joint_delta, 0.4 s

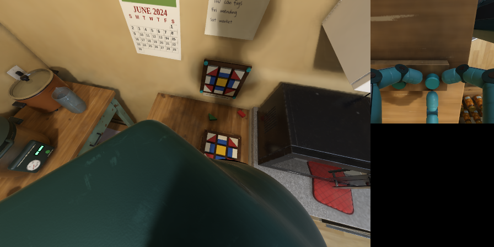R joints -104 1 95 -40 -98 -89, 76 304 22, 0 0 -100, -99 -15 0, 33, tips 0 -25 136, 21 12 136, -22 12 137. Torso joints 831. Base. Head 54 62. Camera 68 52 846, 27 37 -89, 81 -59 0

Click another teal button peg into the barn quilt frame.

R500500499500502501496t500503501i498499500m503498500 B500500500
